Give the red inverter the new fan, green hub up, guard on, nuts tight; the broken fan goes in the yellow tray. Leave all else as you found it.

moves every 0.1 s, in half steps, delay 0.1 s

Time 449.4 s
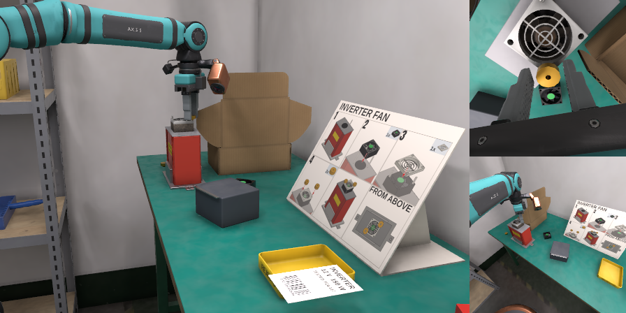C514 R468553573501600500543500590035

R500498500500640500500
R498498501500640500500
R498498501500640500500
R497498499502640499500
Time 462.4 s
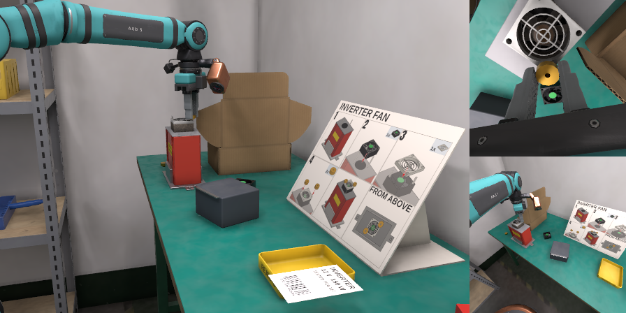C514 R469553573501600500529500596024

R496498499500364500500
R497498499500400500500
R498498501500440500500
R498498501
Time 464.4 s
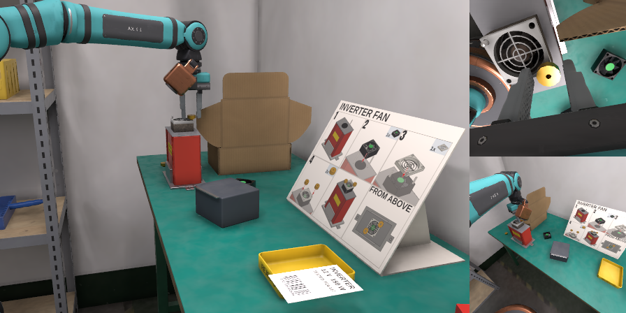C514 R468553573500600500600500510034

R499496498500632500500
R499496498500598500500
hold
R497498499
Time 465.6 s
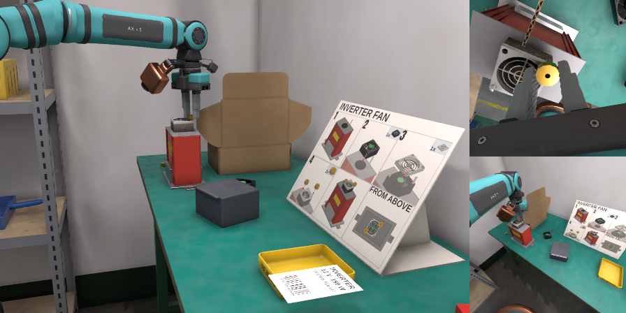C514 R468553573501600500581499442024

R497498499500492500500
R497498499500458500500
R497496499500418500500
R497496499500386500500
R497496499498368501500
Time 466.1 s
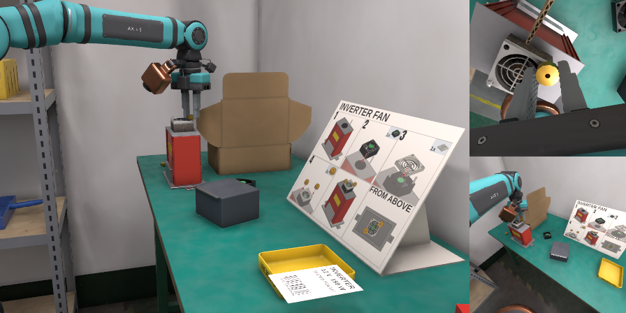C514 R468553573501600500590500456024

R497496499498364501500
R497496499498360501500
R497496499500360500500
R497496499500360500500
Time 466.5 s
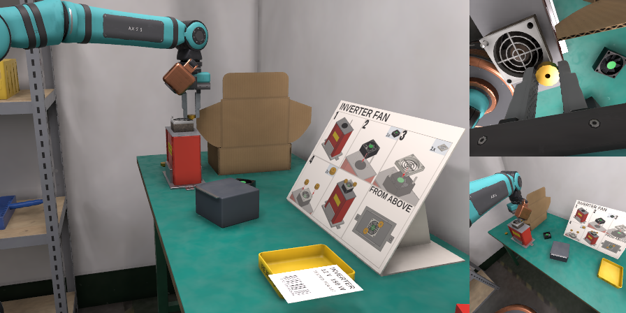C514 R468553573500600500597500525024

R497496499502360499500
R497496499500360500500
R497494499500360500500
R497494499500360500500
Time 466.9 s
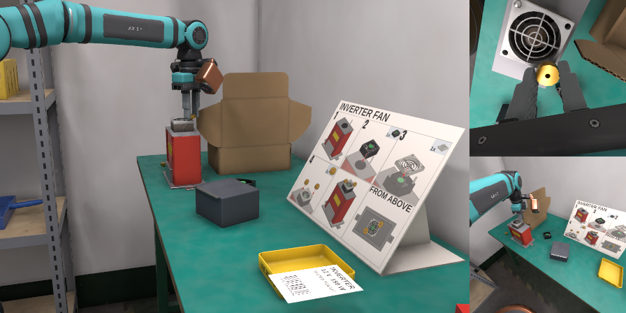C514 R468553573500600500554500584024

R497496499502360499500
R497496499502368499500
R497496499502402499500
hold
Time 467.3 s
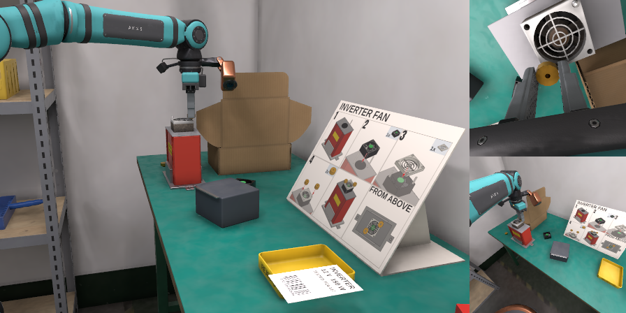C514 R468552573500600500482500598024

hold
R497498499500492500500
hold
hold
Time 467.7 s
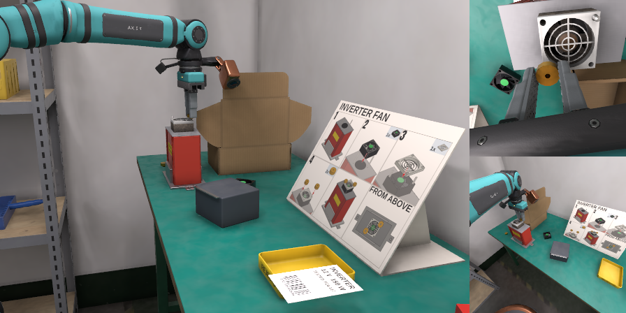C514 R468552573500600500459500591024

hold
R497486499
R497474499
R492456500500498500500
R483448505500494500500
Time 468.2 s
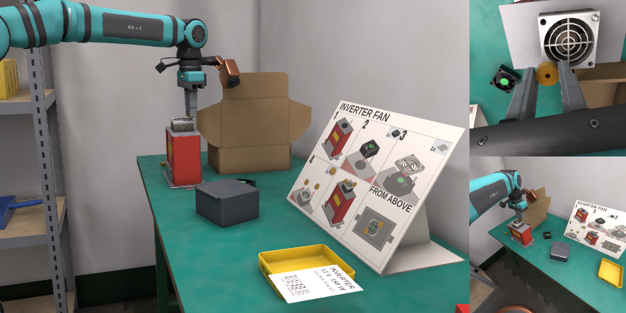C514 R468551573500600500458500591024

R456448520500482500500
R429456535500472500500
R414478560500460500500
R410502580501454502500
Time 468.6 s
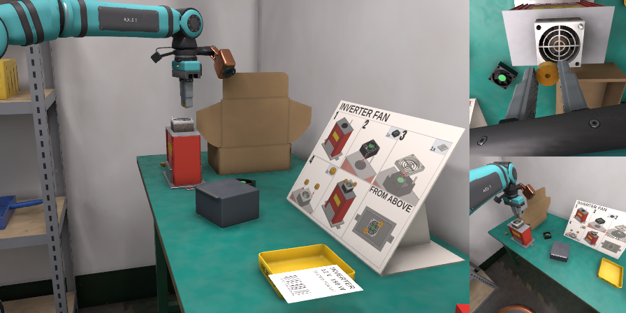C514 R463544575500600500452500588024

R420530598501450502500
R429550608501450502500
R442570610503450501500
R452584607503450501500
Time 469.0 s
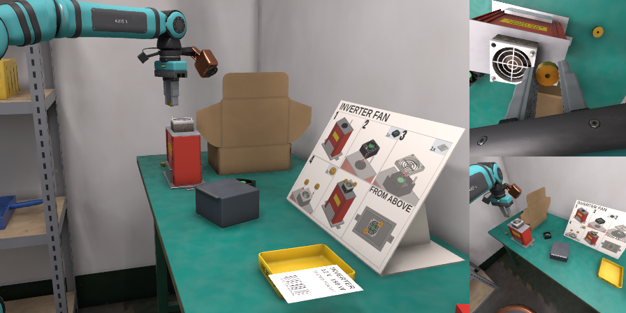C514 R451546589500600499432501573024

R462598600503450501500
R471608595503448501500
R479616588502448499500
R484620584500450500500
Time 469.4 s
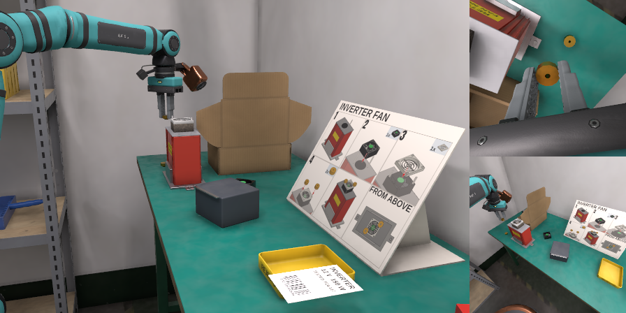C514 R445558603500600500417500555024

R488624581500450500500
R488626577501452502500
R490622568503456501500
R491616553503466501500
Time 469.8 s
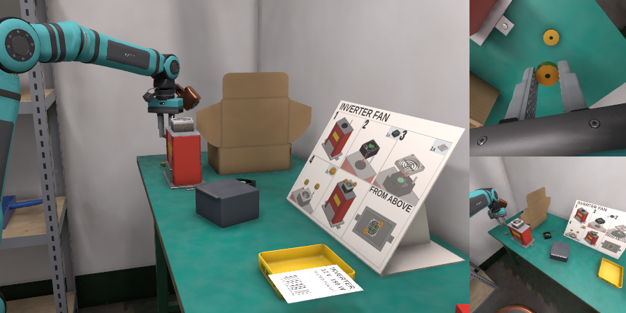C514 R442579618500600499404500527024

R494598533502478499500
R497578518
R500554506
R500536500
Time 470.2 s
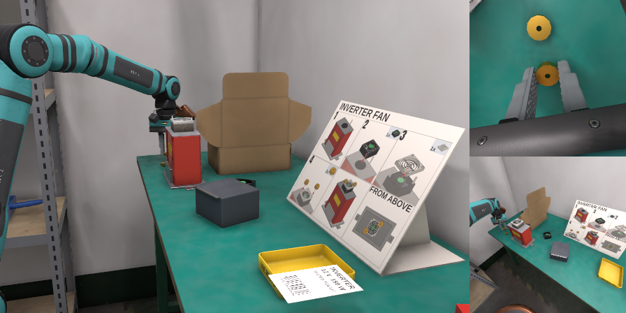C514 R441596626500600500401500512024

R499520498
hold
hold
hold
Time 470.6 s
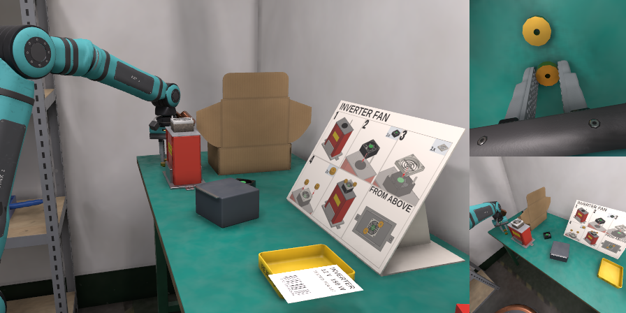C514 R441601626500600500401500512024

R501498497
hold
hold
hold
R501498497
R503498497
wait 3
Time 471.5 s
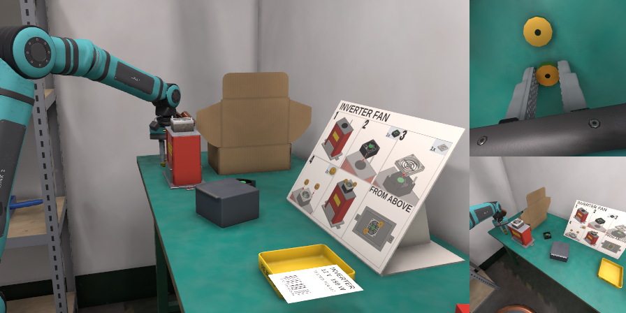C514 R442601626500600500401500512024

hold
R499498498500500500516
hold
hold
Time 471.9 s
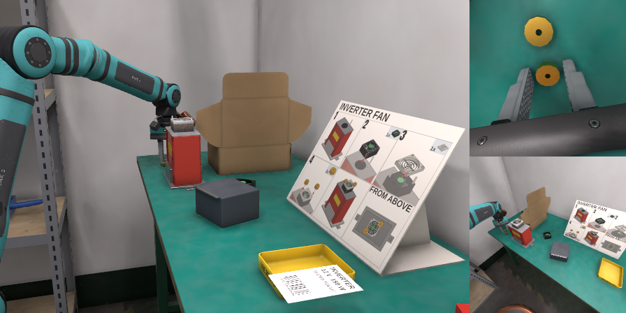C514 R442601626500600500401500512040

hold
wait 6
R499472496
R499446496502502499507
R500416487508510500500
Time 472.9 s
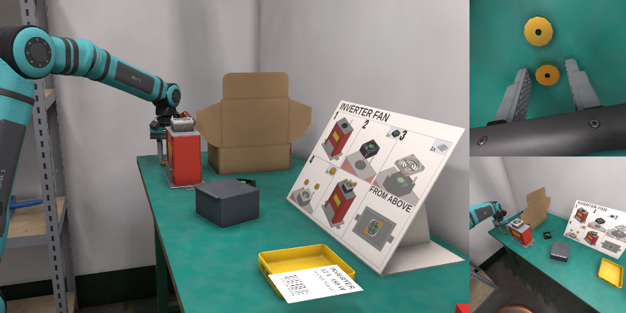C514 R442600626500600500401500512040

R499400477516520497515
R503394468524530495500
R503394461529538493509
R503398457531542490500
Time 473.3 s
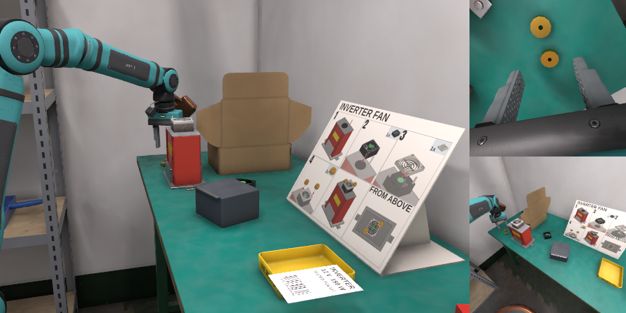C514 R442585623502600508403500522065

R503400457531542490510
R505402455530542489500
R505404455529542487510
R506406452528542483500
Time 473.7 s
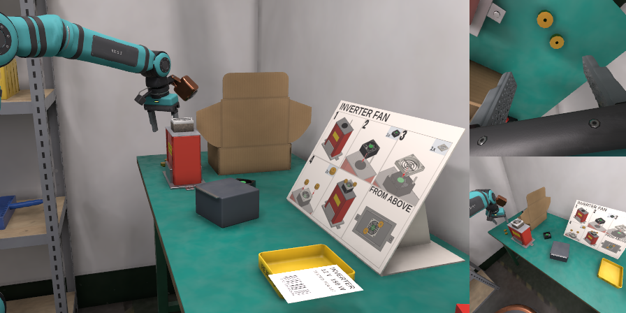C514 R442571616511597522410500544085

R507410450528542481512
R511412446527542479500
R512416444527542479500
R513422440524542478500
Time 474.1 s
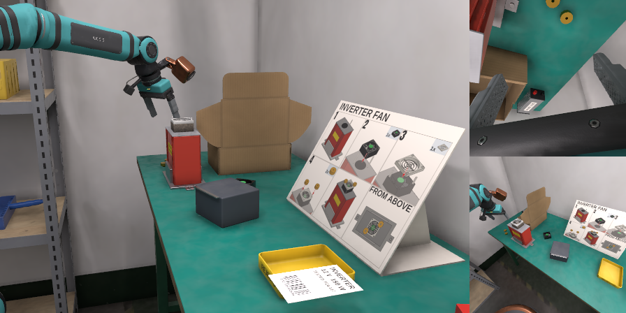C514 R444557609526591532422500563097

R514426437522542476500
R516436430521542474500
R519446425519542475503
R522460416519542473500
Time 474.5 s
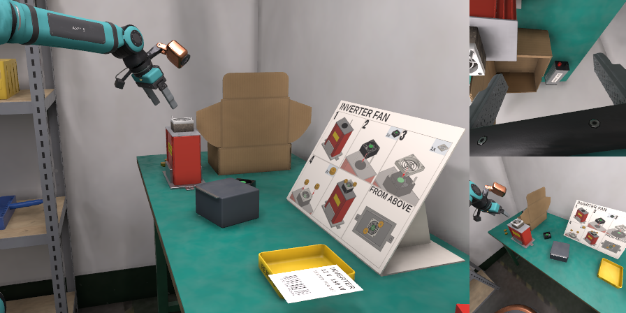C514 R446546599544583535438500579098

R526476408516542472500
R530490401516544470500
R536502399514542471500
R543520417509534474500
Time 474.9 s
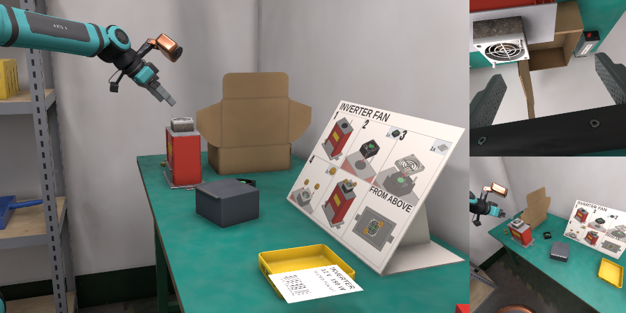C514 R450543586563572530458500591100

R551536442507526481486
R552548473503516489500
R548550493500508494489
R538544501
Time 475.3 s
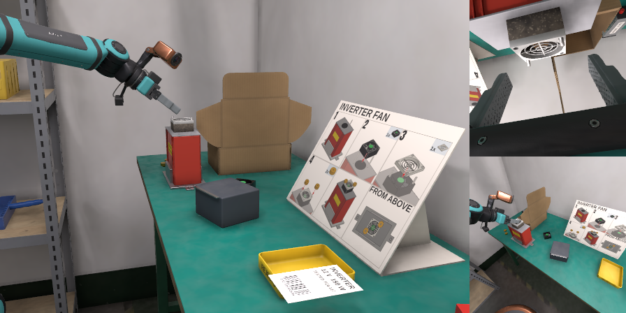C514 R457548577573564523470499596077

R528534502
R517522501
hold
hold
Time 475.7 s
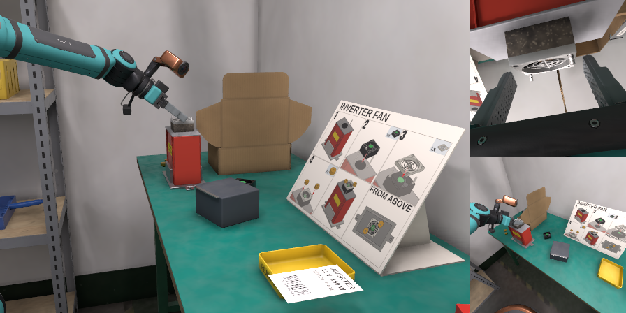C514 R462554578574564522471500596076

hold
hold
R497498499500500500474
hold
hold
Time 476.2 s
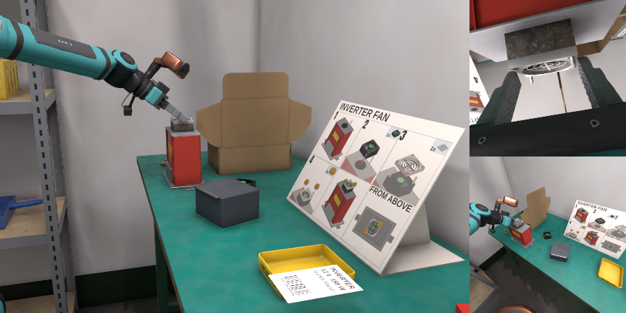C514 R462554578574564522471500596059

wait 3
R499478498
R501458496
R502438480
R506434458502502499500
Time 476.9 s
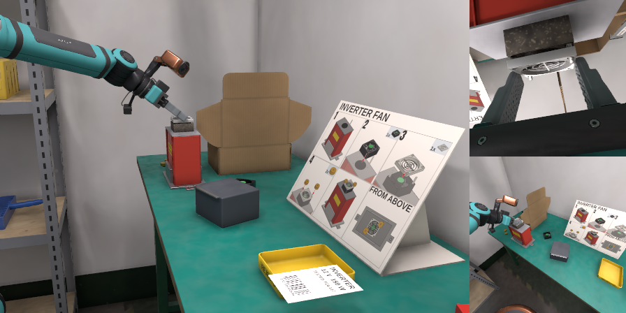C514 R462552578574564522471500596059

R512456419
R517492388
R520528368500504500500
R522554363
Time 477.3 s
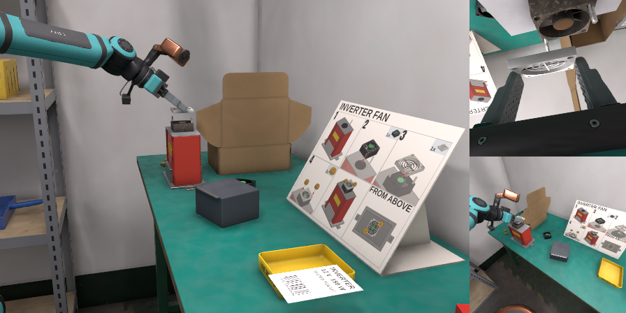C514 R463545571574564522471500596059

R522576369
R521594378500504500500
R519612393500504500500
R518624409500504500500
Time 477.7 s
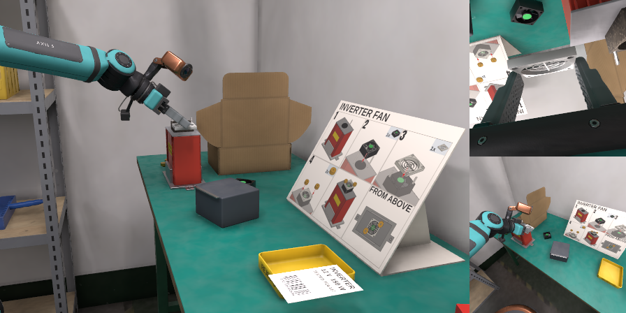C514 R467555548574564521473500596059

R517632421
R516638430498504501500
R513636441
R510632453
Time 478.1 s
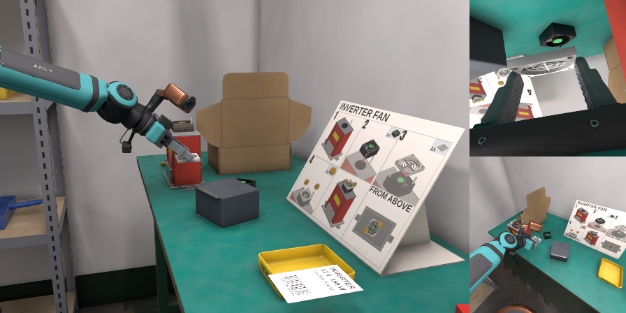C514 R470575535575563520474499597059

R505612469500502500500
R501590483
R500562492
R499542496
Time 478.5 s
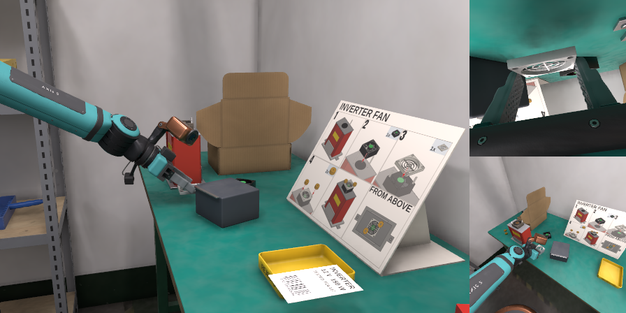C514 R472594530575563519476500597059

R497524499
hold
hold
hold
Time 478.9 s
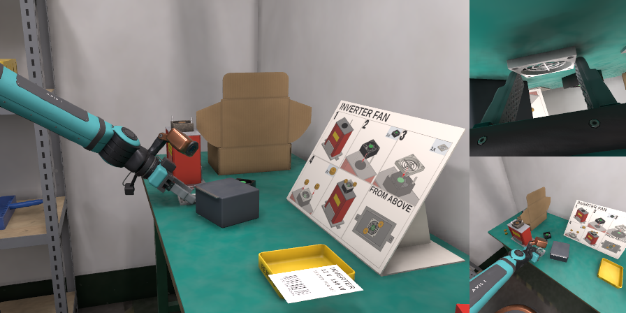C514 R472599529575564519476500597059

hold
R499498498500500500500
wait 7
R497498499500500500517
hold
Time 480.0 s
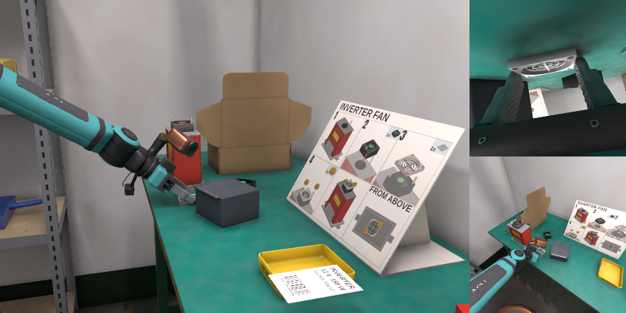C514 R472599529575564519476500597059

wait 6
R500498500
R498498501
hold
hold
hold
R491478497
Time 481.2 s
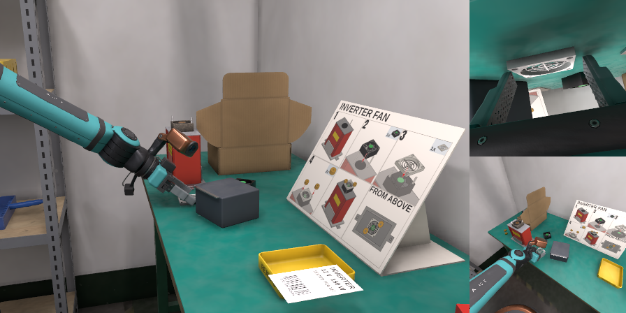C514 R472599529575564519476500597076

R480456498500500500504
R461428502
R443408512502500499507
R427398527500498500500
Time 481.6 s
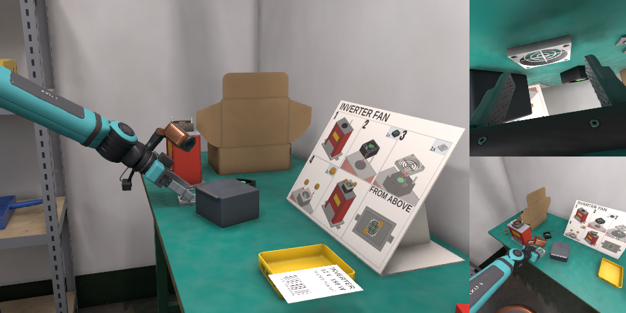C514 R470594529575564519476500597080

R418392540500498500509
R418392553500496500500
R421392562
R429394575
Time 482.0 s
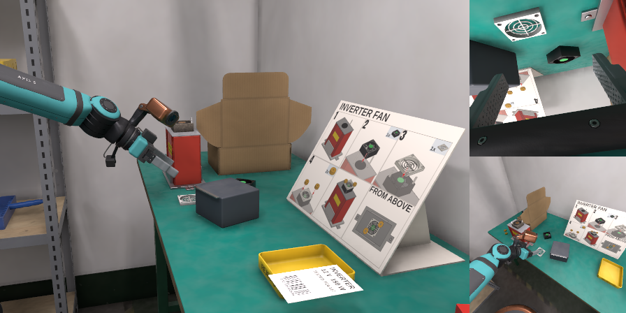C514 R458579534575563519475500597096

R441394586500496500503
R458400599
R476408610
R494416621
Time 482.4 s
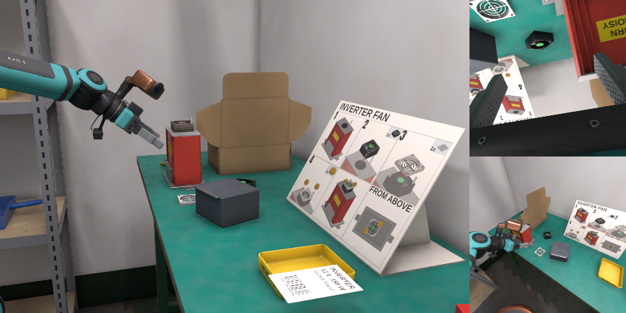C514 R449563547575563520474500596099

R510428625503496501500
R527446621
R541468611
R551500585
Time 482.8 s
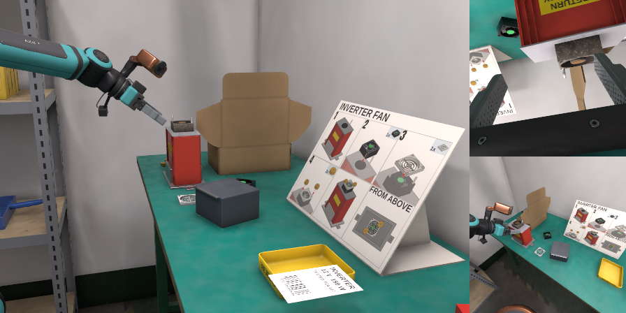C514 R449551565574564521472500596099

R557528556499498498487
R554544531
R548546519501500497491
R537540510502500499500
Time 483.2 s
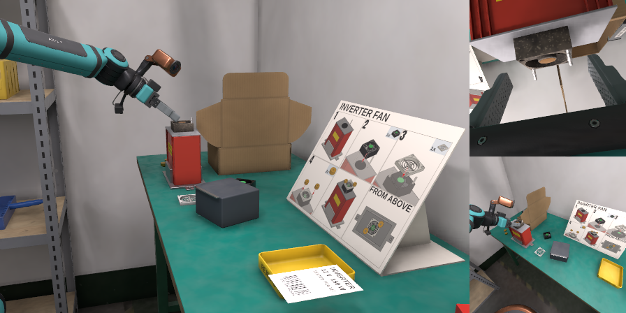C514 R457553576574564522471500596086

R527532506
hold
hold
hold
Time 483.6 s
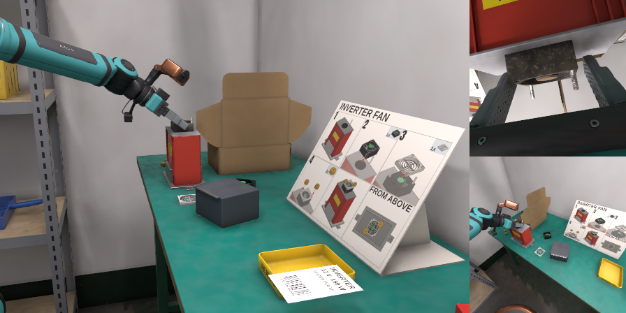C514 R462559578574563522471500596076

R499500498
hold
hold
R499498498500500500474
hold
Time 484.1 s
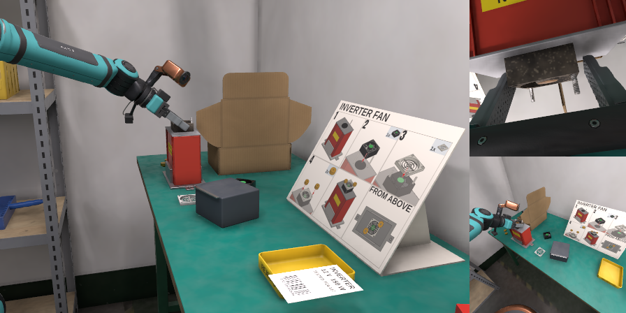C514 R463560578574563522471500596076

hold
hold
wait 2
R499478498
R499458498
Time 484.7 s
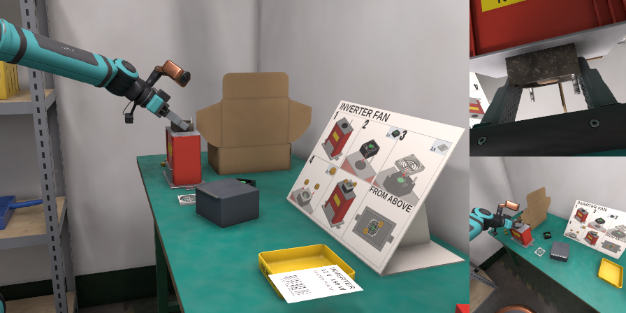C514 R463560578574563522471500596059

R499438498
R497428497
R496422489
R494422473
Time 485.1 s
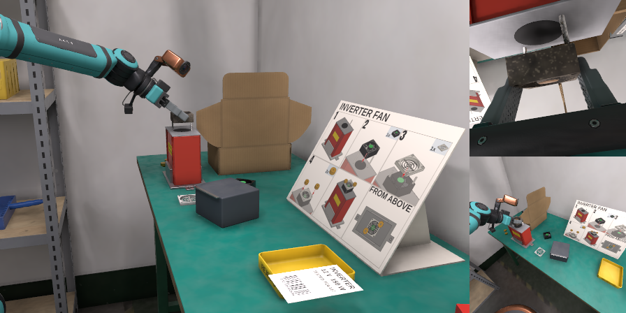C514 R463552578574564522471500596059

R501446437499502498500
R513476400
R532506373499504498500
R544522360500504500500
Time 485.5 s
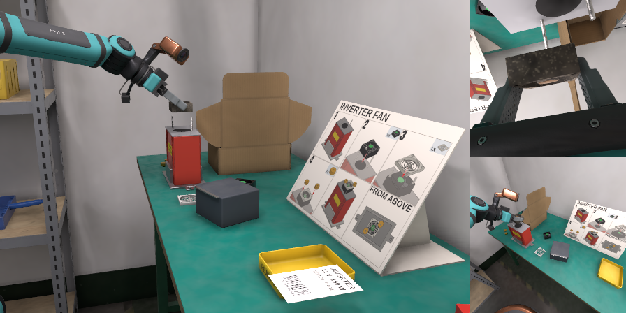C514 R463544569574563522472500596059

R557532359500504500500
R563536359500504500500
R567536360500504500500
R568536362499506498500
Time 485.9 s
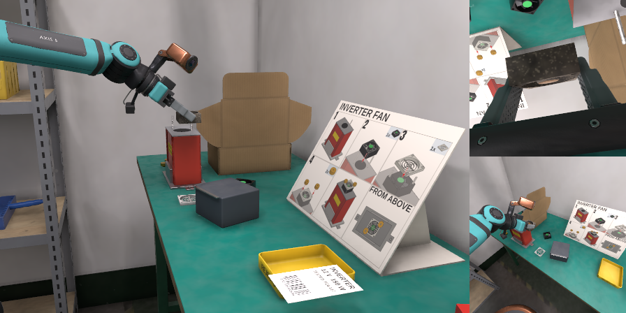C514 R472549547575563521473499596059

R570536361
R570534361
R570536361498504501500
R570536363498504501500
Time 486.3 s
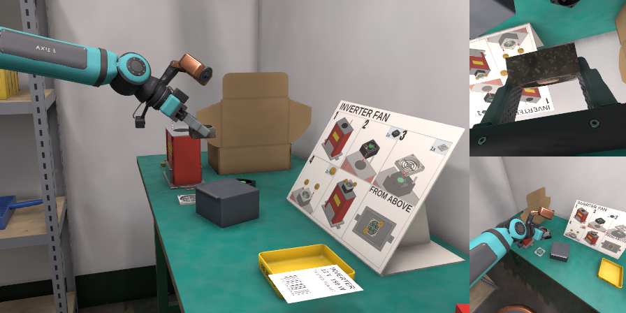C514 R483555526575563520475500597059

R572538362498506501500
R572536362499506498500
R572536360
R572536360499504498500
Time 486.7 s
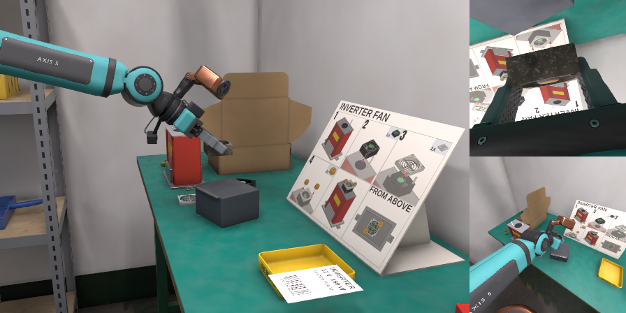C514 R494561506575564518477500597059

R571536358499504498500
R572538360500506500500
R572538360
R572538360498506501500
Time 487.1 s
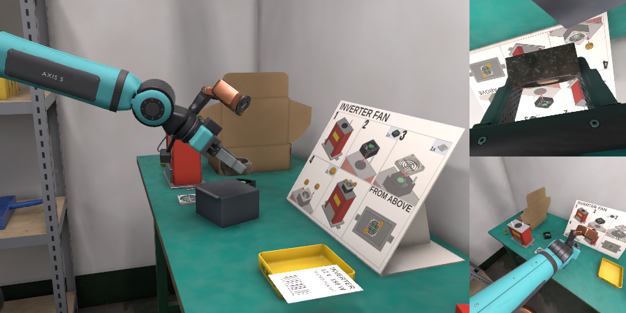C514 R505567485576563517479499598059

R572538360
R572536360497504499500
R572536362499504498500
R572536362499504498500
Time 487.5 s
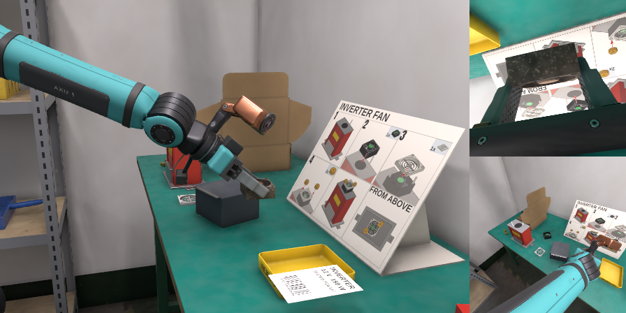C514 R516573464576564515481500598059

R572538362499504498500
R570538363499504498500
R566542370500504500500
R560546383500504500500
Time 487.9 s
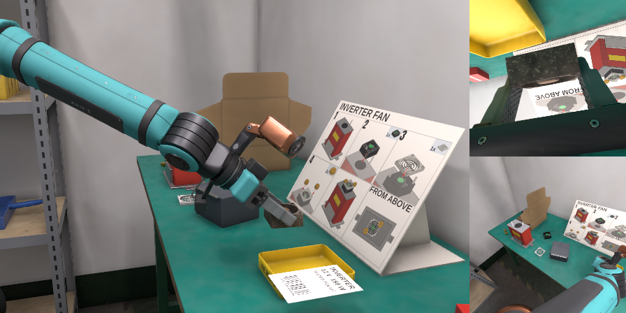C514 R527579442576563514482500598059

R542552414
R525552446
R511538474497502499500
hold
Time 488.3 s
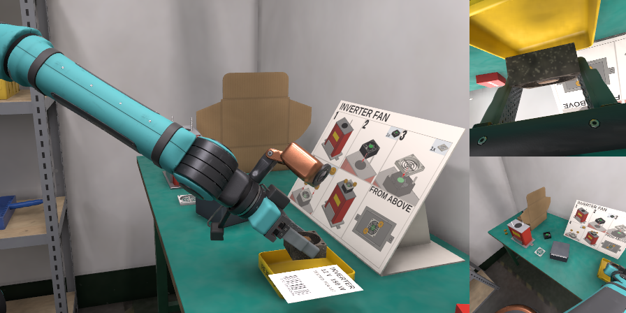C514 R534587429576563513484499599059

R499506496
hold
hold
hold
R498514501
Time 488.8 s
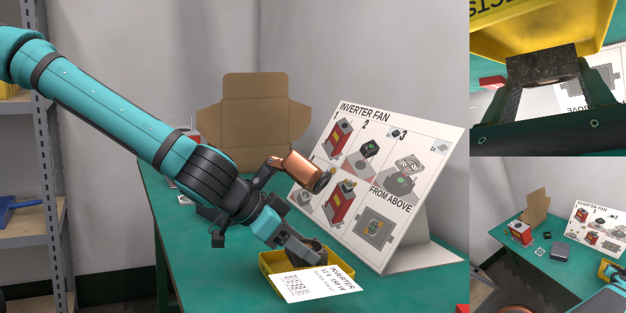C514 R534589429577563512484500599059

R498530501
R499542503
R498542501
R496534501
